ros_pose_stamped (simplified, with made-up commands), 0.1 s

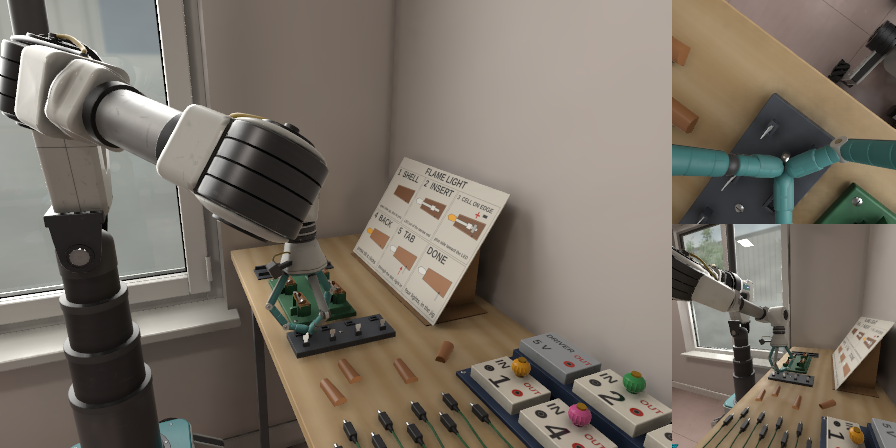R 387 -226 1, 4 -15 -99, -12 98 -15, 2, tips 0 -7 167, 6 5 168, -6 3 167. Base. Camera 169 -924 492, 34 88 -33, 93 -36 0
pose: {position: {x: 0.3871, y: -0.2264, z: 0.0006}, orientation: {x: -0.059, y: 0.995, z: -0.076, w: 0.016}}
gripper: {position: 0.0017}
thumb: {thumb_x: 0.0000, thumb_y: -0.0075, thumb_z: 0.1674}
index: {index_x: 0.0062, index_y: 0.0046, index_z: 0.1675}
middle: {middle_x: -0.0058, middle_y: 0.0031, middle_z: 0.1670}
base: {forward: 0.0000, left: 0.0000, turn_left: 0.000}

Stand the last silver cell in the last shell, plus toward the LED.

pose: {position: {x: 0.3876, y: -0.2238, z: 0.0115}, orientation: {x: -0.059, y: 0.995, z: -0.076, w: 0.016}}
gripper: {position: 0.0001}
thumb: {thumb_x: 0.0000, thumb_y: -0.0066, thumb_z: 0.1671}
index: {index_x: 0.0059, index_y: 0.0033, index_z: 0.1670}
middle: {middle_x: -0.0055, middle_y: 0.0034, middle_z: 0.1676}
base: {forward: 0.0000, left: -0.0001, turn_left: 0.000}
